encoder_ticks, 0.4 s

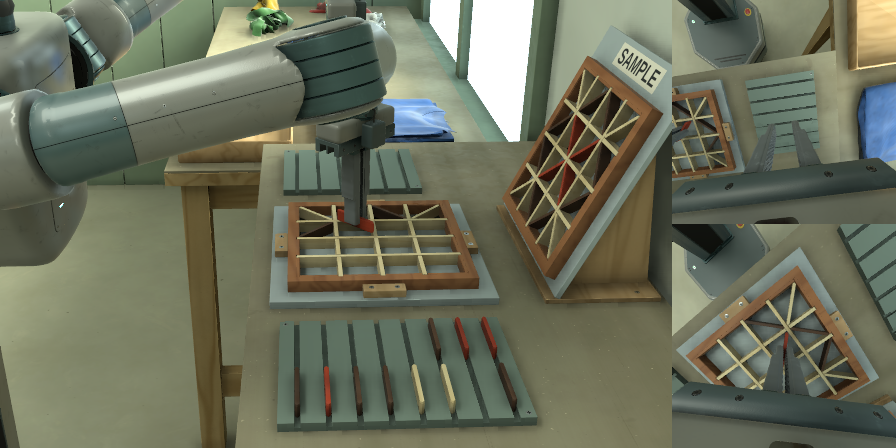R joints 106 7 -102 97 -76 78 -48, 541 71 43, 1 0 -100, 70 71 0, 5. L joints 121 60 -105 109 -72 96 -132, 530 372 156, 0 0 -100, 0 100 0, 30. Torso joints 599. Camera 455 -1127 602, 4 90 -43, 100 -4 0
3255,2126,884,3151,1187,2938,1499,5,3426,2736,853,3293,1229,3145,546,30,599

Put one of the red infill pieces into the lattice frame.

3247,2126,879,3153,1178,2932,1501,0,3426,2736,853,3293,1229,3145,546,30,599
